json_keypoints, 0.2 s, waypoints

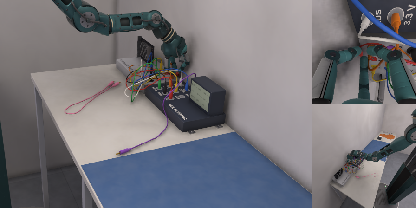R 642 -216 84, 37 7 -93, -43 90 -10, 13, tips 0 -15 152, 13 8 152, -13 7 153. Base. Camera -589 -1072 677, 71 54 -45, 63 -77 6
{"arm": {"points": [597.6, -225.1, 195.1, 648.7, -231.4, 85.4, 634.4, -201.5, 82.1], "thumb": [0.0, -15.1, 152.3], "index": [13.2, 7.6, 152.1], "middle": [-12.6, 7.3, 152.6]}, "base": [0.0, 0.0, 0.000]}

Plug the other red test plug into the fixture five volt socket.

{"arm": {"points": [597.9, -224.1, 192.0, 649.1, -230.6, 82.4, 634.7, -200.5, 79.0], "thumb": [0.0, -15.2, 152.3], "index": [13.2, 7.6, 153.1], "middle": [-12.2, 7.6, 152.1]}}
